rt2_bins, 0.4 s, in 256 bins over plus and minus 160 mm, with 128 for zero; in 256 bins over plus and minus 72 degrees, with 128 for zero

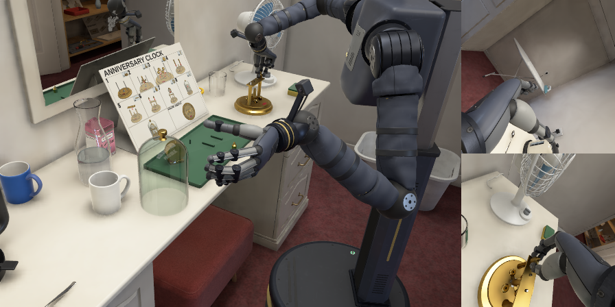R 376 -510 137, 0 0 -100, -48 -88 0, 10, tips 16 34 124, 24 59 126, 6 60 126, -10 42 56, -22 42 51. L 449 561 390, 97 20 12, 19 -98 10, 96, tips 15 12 123, 21 -106 124, 4 -106 125, -13 -107 122, -28 -104 102. Camera 373 1229 762, 5 -86 -51, -99 -9 5

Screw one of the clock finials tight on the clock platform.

0 128 128 128 128 128 128 197 128 122 128 128 135 128 128 134 128 128 127 130 128 127 130 128 128 128 128 128 128 0 128 128 128 128 128 128 128 128 128 128 128 128 128 128 128
